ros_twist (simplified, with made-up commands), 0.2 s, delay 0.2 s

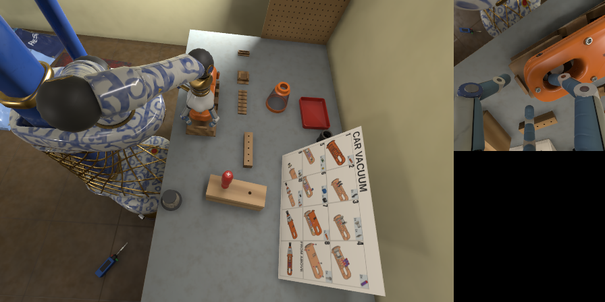R 377 -9 873, 0 -1 -100, 87 50 0, 71, tips 0 -44 147, 38 22 147, -38 22 147. Base. Camera 432 -482 1582, 6 44 -90, 100 5 8

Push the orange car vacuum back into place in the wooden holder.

twist: {linear: {x: 0.004, y: -0.027, z: -0.015}, angular: {x: 0.00, y: 0.00, z: 0.00}}
gripper: {position: 0.072}
thumb: {thumb_x: 0.000, thumb_y: 0.000, thumb_z: 0.000}
index: {index_x: 0.000, index_y: 0.000, index_z: 0.000}
middle: {middle_x: 0.000, middle_y: 0.000, middle_z: 0.000}
cmd_vel: {linear: {x: 0.000, y: 0.000}, angular: {z: 0.00}}
